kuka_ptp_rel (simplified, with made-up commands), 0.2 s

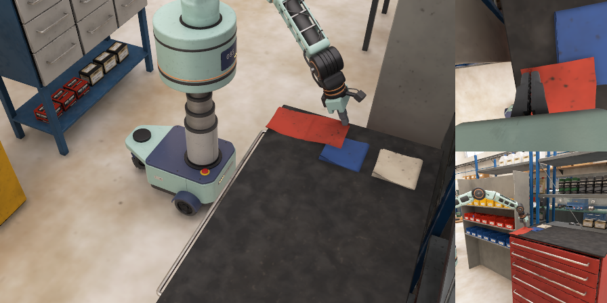R joints 30 62 -4 55 24 46 -48, 742 -377 1024, 40 3 -92, 4 -100 -1, 2. Torso joints 245. Camera 915 -1556 2025, -32 64 -70, 90 44 -1

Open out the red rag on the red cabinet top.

PTP_REL {A1 -0.01, A2 0.02, A3 0.00, A4 -0.10, A5 -0.03, A6 0.08, A7 0.03}
GRIP(0.0)
